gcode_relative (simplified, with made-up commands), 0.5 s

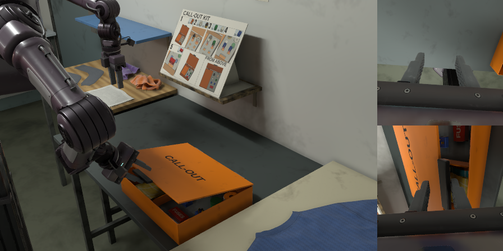R 335 -157 945, 68 20 -70, -68 -20 -71, 34. L 366 315 1072, 1 0 -100, 27 -96 0, 50. Base. Camera 135 -1228 1646, 28 85 -45, 94 -34 -6

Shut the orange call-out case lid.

T1 G91 G1 X-7.8 Y-1.8 Z-41.0 A0.2 B-1.2 C0.0 S33.6
